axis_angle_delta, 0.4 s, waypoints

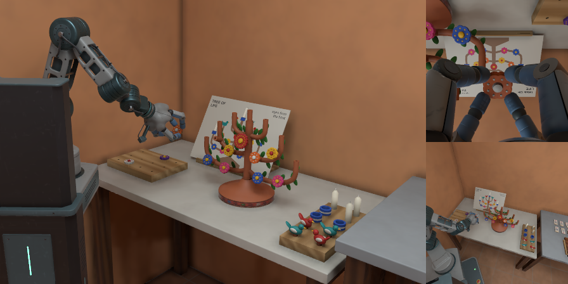R 366 -345 238, 62 -54 -57, 77 27 58, 35, tips 0 -26 157, 27 0 157, 0 28 157, -27 0 157. Base. Camera -1284 -445 712, 95 -2 -30, -2 -100 2

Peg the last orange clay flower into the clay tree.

position: -4.9 -7.7 0.4; rotation: -0.64 -0.77 0.01 9.5; gripper: 2.0; thumb: 0.0 1.1 -0.4; index: -1.6 0.0 -0.7; middle: 0.0 -1.8 -0.8; ring: 1.6 0.0 -0.7
base: 0.0 0.0 0.0
